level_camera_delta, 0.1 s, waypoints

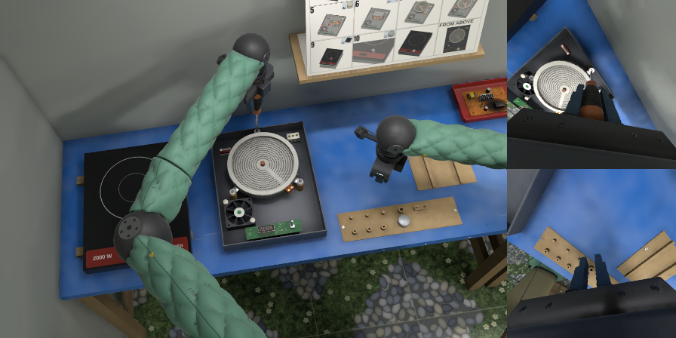R 277 1297 648, 0 100 0, 45 0 89, 14. L -53 1215 833, 0 100 0, 64 0 77, 29. Base. Camera 1415, -4 89 46, 100 5 0

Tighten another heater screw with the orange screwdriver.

R500500500500500500500 L500503500500540500471 B500500500
